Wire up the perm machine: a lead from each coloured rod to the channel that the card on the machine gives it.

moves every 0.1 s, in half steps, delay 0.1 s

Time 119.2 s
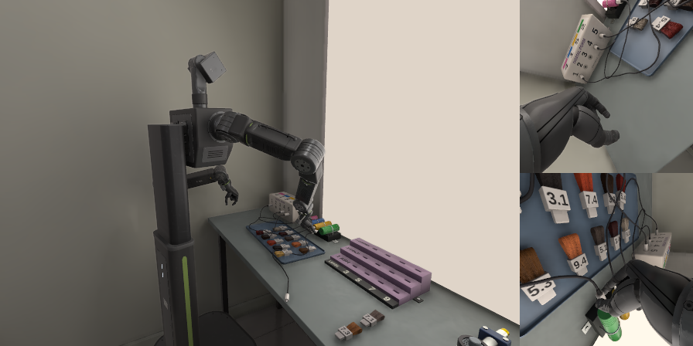C511 R563626539563578504456531585003t513528604i513549606m506538553r492534548l482534544e543528469 L460611606471594518411480459014t513480605i513442605m506463563r491466555l482467549e378573581

R499504502
hold
hold
R497498500
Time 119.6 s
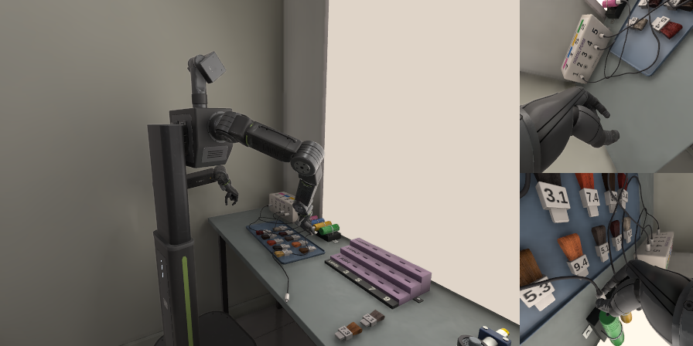C511 R563628540563578504456530585003t513528604i513549606m506538553r492534548l482534544e543529471 L460611605471594518411480459014t513480605i513442605m506463563r491466555l482467549e378573581

hold
hold
hold
R497496497
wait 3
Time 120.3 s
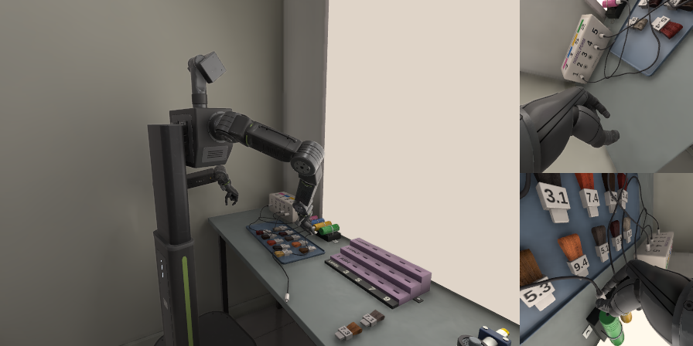C511 R563627539563578504456530585003t513528604i513549606m506538553r492534548l482534544e543529470 L460611605471594518411480459014t513480605i513442605m506463563r491466555l482467549e378573581

hold
R509502505499500502500
R520502511497502503500
R524500514
R523500513
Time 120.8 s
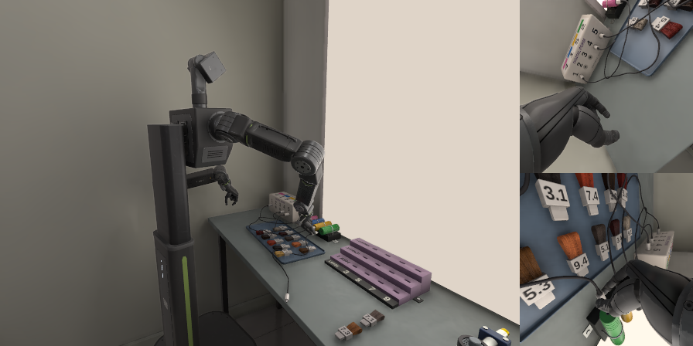C511 R564628540562578504456530585003t513528604i513549606m506538553r492534548l482534544e544529472 L460611605471594518411480459014t513480605i513442605m506463563r491466555l482467549e378573581

R518498509
R512498507
R511498506500498500500
R509498505501494498500
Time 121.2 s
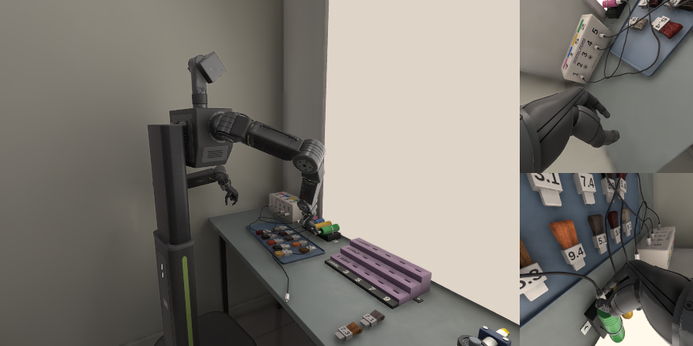C511 R568628542561579503456530585003t513528604i513549606m506538553r492534548l482534544e545528475 L460611605471594518411480459014t513480605i513442605m506463563r491466555l482467549e378573581

R506500502505490491500
R502502501509488482500t501513496i503485494r500501499l500501499
R498502499513490474500
R500500497514490470500
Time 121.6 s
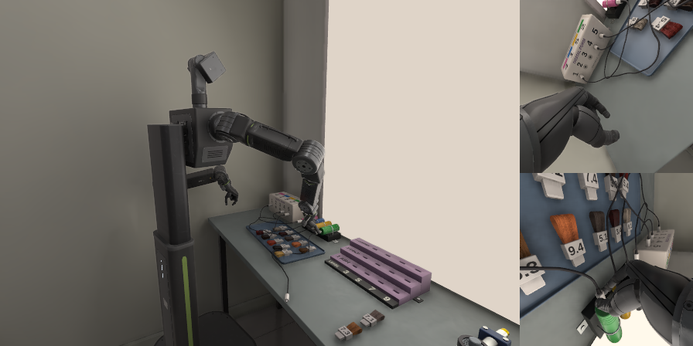C511 R569628543564576508454530583003t514528604i513549606m506538553r492535548l482534544e544530474 L460611605471594518411480459014t513480605i513442605m506463563r491466555l482467549e378573581

R500500497514490470500
R500500497514490473500
R503500500511494480500
R506500502
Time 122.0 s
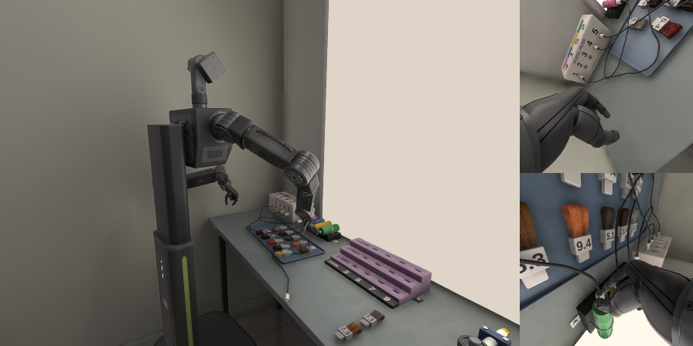C511 R569628543575564517454531583003t514527605i515548606m506538553r492535547l482535543e537538467 L460611605471594518411480459014t513480605i513442605m506463563r491466555l482467549e378573581

hold
hold
hold
R509498505499500502500t499517494i501484493r500501500
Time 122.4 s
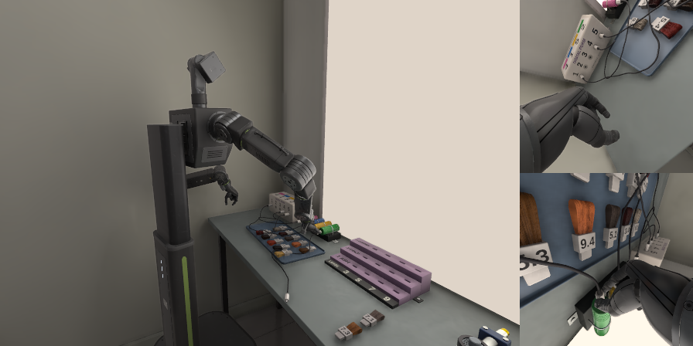C511 R570628542577560520454531583003t514527605i515548605m506538553r492535547l482535543e534541465 L460611605471594518411480459014t513480605i513442605m506463563r491466555l482467549e378573581

R512496507497502503500t500520492i502481491
Rt500521492
hold
hold
